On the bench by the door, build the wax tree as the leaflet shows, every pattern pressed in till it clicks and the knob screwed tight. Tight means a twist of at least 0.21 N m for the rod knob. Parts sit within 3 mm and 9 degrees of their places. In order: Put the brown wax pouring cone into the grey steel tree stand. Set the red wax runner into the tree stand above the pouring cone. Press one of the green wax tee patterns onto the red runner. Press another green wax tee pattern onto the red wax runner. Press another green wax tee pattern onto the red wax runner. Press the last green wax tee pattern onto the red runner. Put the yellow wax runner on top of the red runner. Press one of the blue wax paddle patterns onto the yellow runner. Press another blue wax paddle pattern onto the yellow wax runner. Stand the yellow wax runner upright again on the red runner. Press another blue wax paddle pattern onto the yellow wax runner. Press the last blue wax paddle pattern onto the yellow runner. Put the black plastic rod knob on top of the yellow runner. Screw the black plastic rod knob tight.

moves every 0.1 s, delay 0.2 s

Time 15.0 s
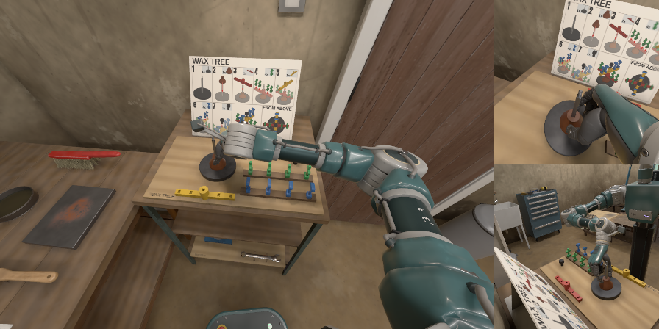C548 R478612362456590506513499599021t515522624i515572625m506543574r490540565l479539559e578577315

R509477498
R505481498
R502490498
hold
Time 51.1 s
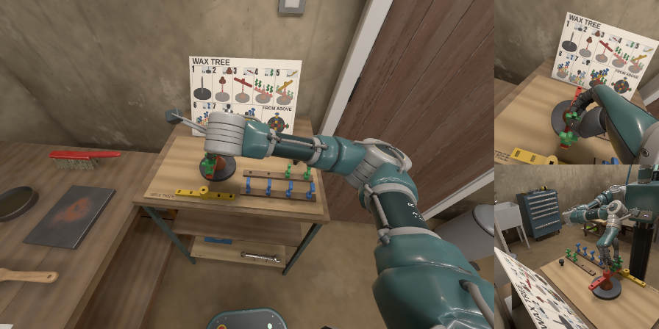C548 R477596352463592511519496598012t515533625i524560625m507560625r490542559l478540554e571575319

R517485499500489500500r500500502l501500502
R520494500500484500500r500500502l501500502
R521501500500480500500
R521502500500479500500r500499501l500500501e538500480
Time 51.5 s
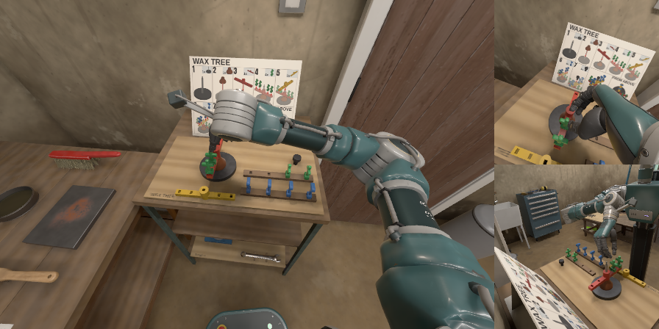C548 R481587352462592508511496599018t515531625i524563625m507563625r490542564l478540558e576571318

R521503500501480500500l500499501
R521503500501480500500r500499501
R521504500500480500500
R522504500500480500500
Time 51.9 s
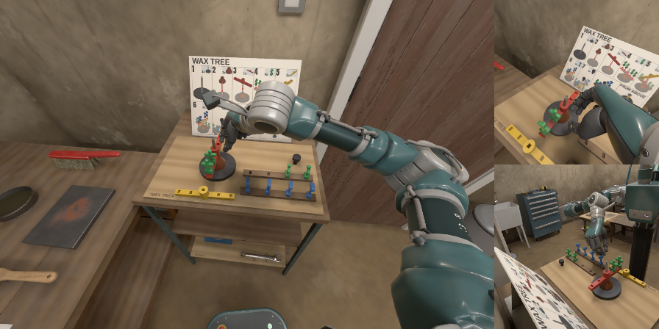C548 R489588352462592498483495599018t515531625i524564625m507563626r490541565l478540559e589571310

R522505500500480500500
R522505500501480500500
R522505500501480500500
R521505499500480500500
